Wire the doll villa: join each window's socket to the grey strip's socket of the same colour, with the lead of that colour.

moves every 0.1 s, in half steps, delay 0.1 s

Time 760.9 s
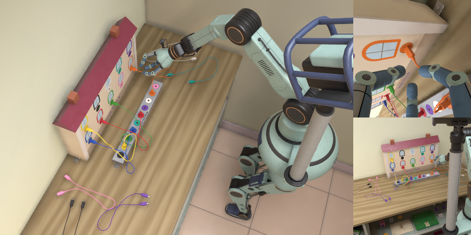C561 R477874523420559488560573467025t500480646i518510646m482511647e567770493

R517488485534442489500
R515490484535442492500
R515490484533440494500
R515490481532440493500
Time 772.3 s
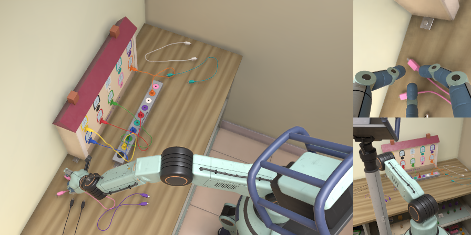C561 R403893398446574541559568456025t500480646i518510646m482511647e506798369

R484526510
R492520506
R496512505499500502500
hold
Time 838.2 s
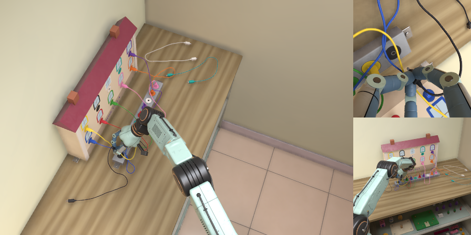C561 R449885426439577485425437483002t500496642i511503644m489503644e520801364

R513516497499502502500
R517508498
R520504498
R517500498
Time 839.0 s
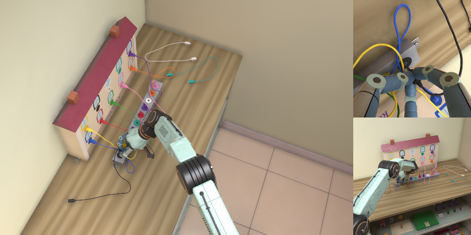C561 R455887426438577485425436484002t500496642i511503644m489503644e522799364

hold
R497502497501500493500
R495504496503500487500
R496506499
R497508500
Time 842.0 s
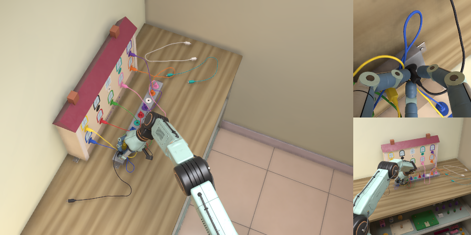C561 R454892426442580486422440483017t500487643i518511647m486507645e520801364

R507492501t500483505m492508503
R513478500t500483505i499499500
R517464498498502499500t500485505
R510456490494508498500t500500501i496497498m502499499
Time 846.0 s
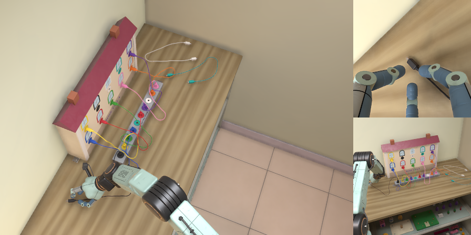C561 R412892377432573492573568508025t500480647i518510647m482510646e498784340

R471528497501504498500
R481526498
R488522498
hold
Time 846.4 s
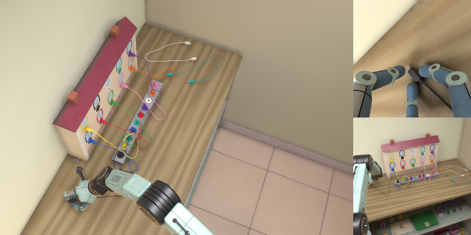C561 R406899377433574494573568507024t500479647i517510646m483510646e493791339

R500504500
hold
Rm499501501
Rt500505500i496499501m504499501
R500504500m508497501
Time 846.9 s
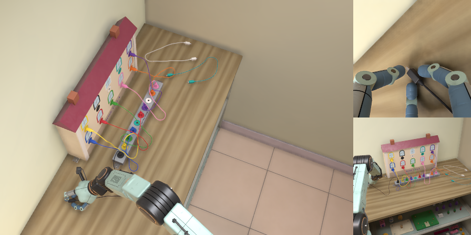C561 R406899377432573494573568507022t500480647i517508646m483509646e493791339

R500506500t500505500i495499500m504499501
R500506500t500505500i495498500m505498500
Rt500503499i495499498m504499498
Rt500510495i486494492m514494492
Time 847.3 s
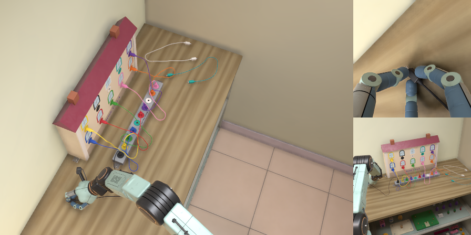C561 R406899377432573494573568507011t500487647i513505647m488505647e493792339

R500500500t500516490i477490484m522489484
R500492500t500515491i477489484m523489484
R500482500i476490483m524490483
R500476500t500512492i474489482m526489481
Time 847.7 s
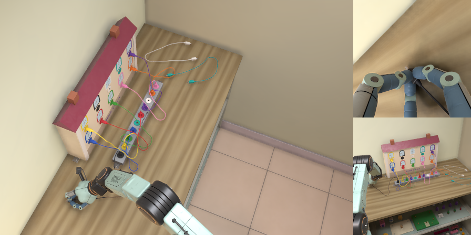C561 R406898376432574494573568507004t500493643i511503645m489503645e493791339

R500474500t500513492i473489481m527489481
R500482500
Ri473490481m527490480
hold
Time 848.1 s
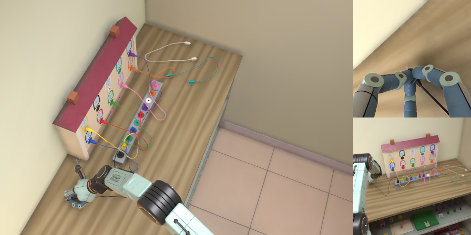C561 R406894376432573494573568507003t500493643i511502644m489502645e494788338

Rt500512492
R502496501t500515490i470489477m530488477
R511474506502504501500t500517489i468487475m532487474
R524448512504506501500t500517488i467487474m533487473
R545426521506508502500
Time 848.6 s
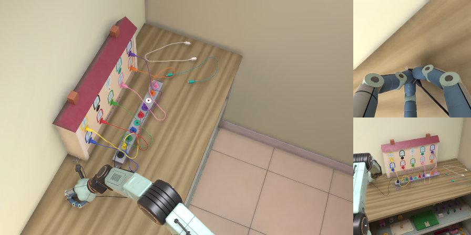C561 R408890377432573496573568506003t500494643i511502644m489502644e496782337

R563420531506512502500
R574422539507512501500t500516489
R577426545507512501500i467488473
R578432550509512502500m534488472
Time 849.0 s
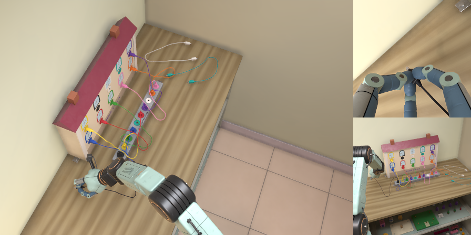C561 R419875384431572504572569504002t500494642i511502644m490502644e504770336

R578434556509512502500
R576440562507512501500
R575444569507512501500
R569450577507512501500t500515490i466488473
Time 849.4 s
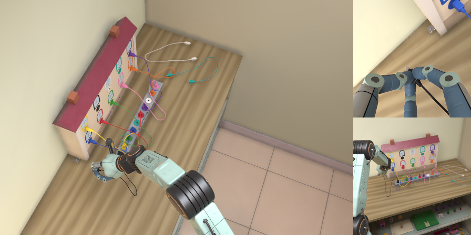C561 R438859398431570516571570502002t500494642i511503644m490503644e518757335

R564456583507512501500
R553462593509514502500
R543470602507514504500
R525484611509512502500i466488472m535488471
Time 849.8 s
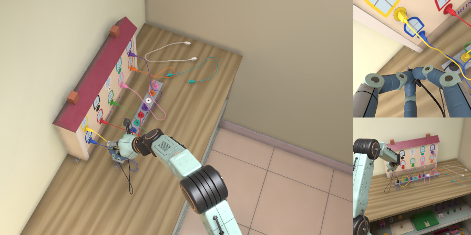C561 R450851414432568525571571499002t500494642i511503644m490502644e524756337

R510494614509512502500t500514490
R489504612509514502500
R468512606509514502500t500514491
R453516586509512502500i465488472
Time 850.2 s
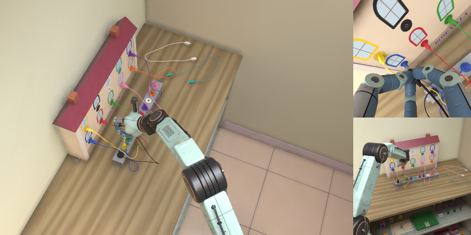C561 R452849442434566536569572496002t500494642i511503644m490503644e523770351

R447516562507510504500
R451514538506508502500i465488471
R461510522t500513491
R477504509m536488470
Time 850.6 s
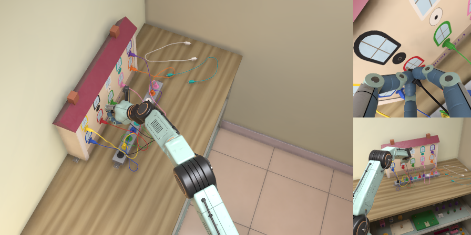C561 R442852454436564543568573495002t500494642i511503644m490503644e518782355

R490502502
R498500499502500501500t500513492
hold
hold
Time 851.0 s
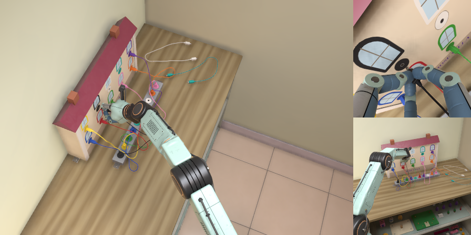C561 R440853455435563543568573495002t500494642i511503644m490503644e518783356

Ri464489470
Rt500512492m536489469
hold
R494504498502500504500
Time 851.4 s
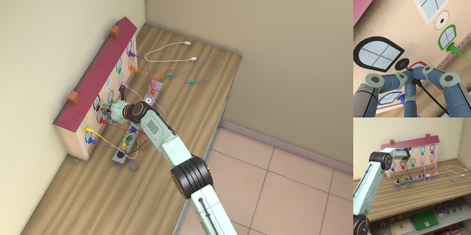C561 R440853455435563543568573495003t500494642i511503644m490503644e518783356

R491506495502502507500i465489471m536489470
R490506497
R490500502502500501500
R492500504502500501500t500511493i464489470m536489469
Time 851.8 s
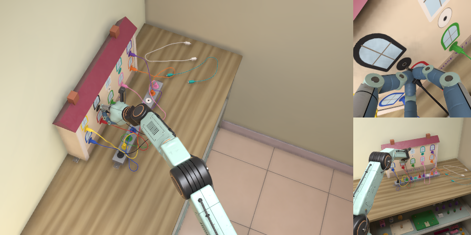C561 R438853454434560544566575495003t500494642i511503644m490503644e517783355

R495500503
R495500503
R493500502i464489471m536489470
R493500502
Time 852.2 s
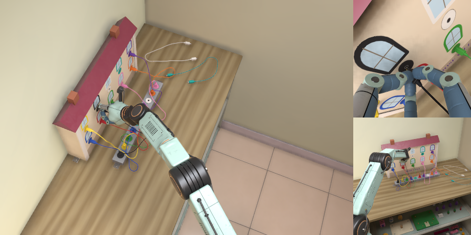C561 R437854455433560545565576496003t500494642i511503644m490503644e516784356

R489500504i465490472m536490471
R488500505t500510494
R488504505
hold
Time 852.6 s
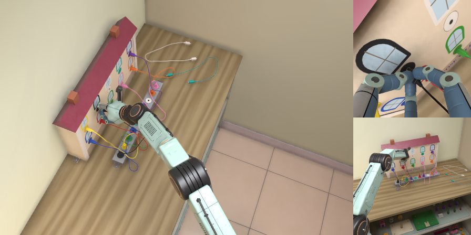C561 R436853455434560545565576496003t500494642i511503644m490503644e516786356

hold
R493502502
Rt500509495
hold
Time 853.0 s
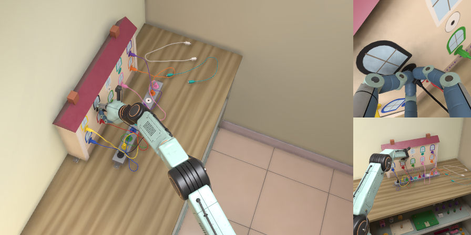C561 R435853456433560545565576496003t500494642i511503644m490503644e516786356

hold
R493502502i464490471m536490470
R492500504
R488500505
R485502506t500508495
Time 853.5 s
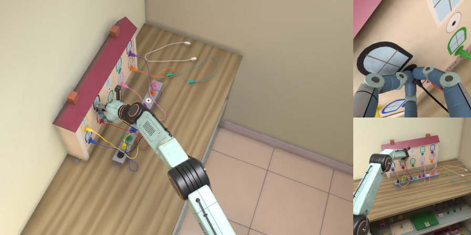C561 R435853456434560545565576496002t500495642i511504644m489504645e515787356

R485502506
hold
Rt500516488i470484475m532484474
hold
Rt500514490i473486479m528486479
R492504504t500505497i488494493m513494493
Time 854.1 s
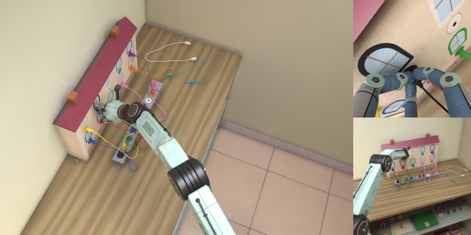C561 R434853456434560545565576495002t500496641i510504644m489504644e515788356

R497504500t500499501i500501500m500501500
R500502500t500497501i502502500m498502500
R500502500t500495500i503502500m496503500
R500504500t500490502i504504501m495504501
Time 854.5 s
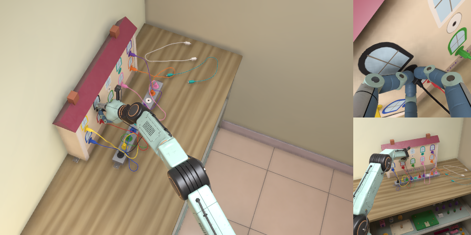C561 R435853456433560545565576496007t500493642i513505645m487505645e516786356

R501502498t500488503i505505501m495505501
R504498498t500491503i504505501m497503501
R507494495t500493503i502502501m499502501
R517490488t500493503
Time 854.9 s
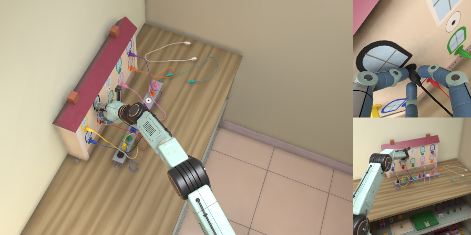C561 R435853455433560545565576496022t500483644i518510646m482509646e516785356

R532486480t500494503
R553478463498496499500t500498501
R567476446494490498500t500501500
R571478429493486496500t500502499
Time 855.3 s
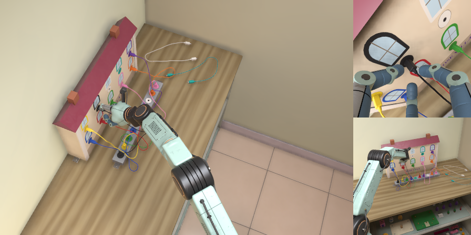C561 R444849450433560543565576497026t500477647i518510646m482510646e521772351

R568484416491484495500
R563492404488482496500
R555498398487480494500
R548504394487480494500
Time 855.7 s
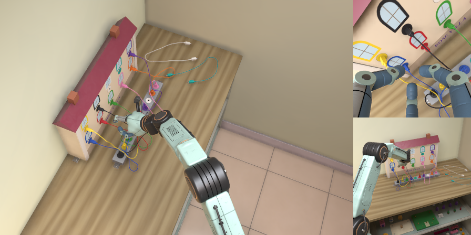C561 R458847431430564531567574500025t500479647i518510646m482510646e529757343

R540510394488480496500
R533514390488480496500
R530518388487480494500
R526522387487480494500
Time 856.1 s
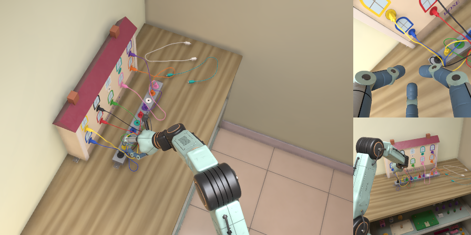C561 R466848411429568519569572503025t500479647i518510646m482510646e532750336

R520524387488480496500
R514526388488480496500
R511528388488478496500
R510528397489480494500
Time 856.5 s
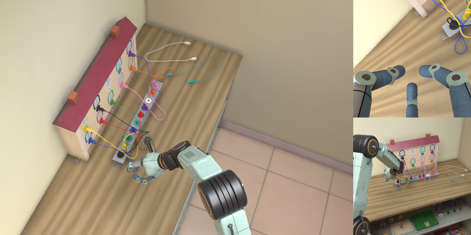C561 R471854383430571502571570508025t500479647i518510646m482510646e533744328

R506526407489484494500
R503522427493488496500
R501516449494492498500
R498510470496494499500
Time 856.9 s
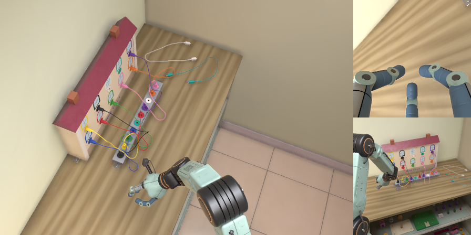C561 R473859365432573491572568511025t500479647i518510646m482510646e532743324

hold
hold
R502500501
hold
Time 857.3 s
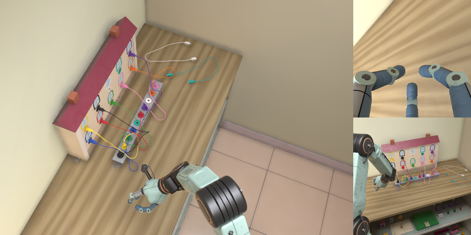C561 R472860363433573489572568512025t500479647i518510646m482510646e532743324

hold
hold
B500498500
B500496500
B500494500
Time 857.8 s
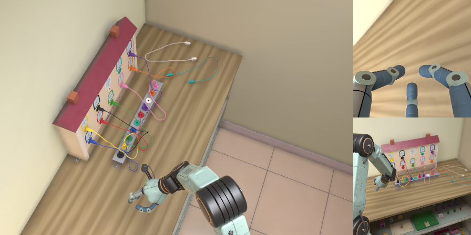C561 R473860363433573489572568512025t500479647i518510646m482510646e532743325

B500493500
B500491500
B500489500
B500486500
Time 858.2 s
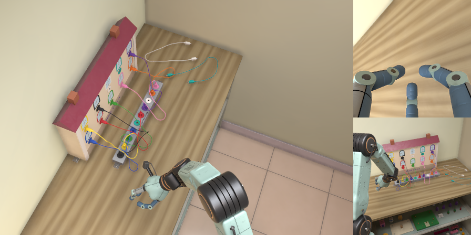C561 R474860367433573489572568512025t500479647i518510646m482510646e534743329

B500484500
B500483500
B500481500
B500479500
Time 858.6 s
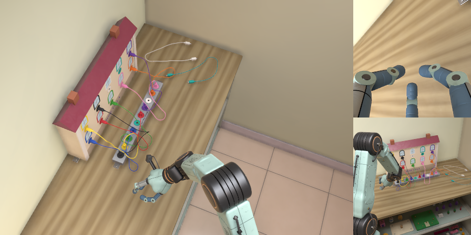C561 R477860374433573489572568512025t500479647i518510646m482510646e537743336

B500477500
B500476500
B499474500
B499472500
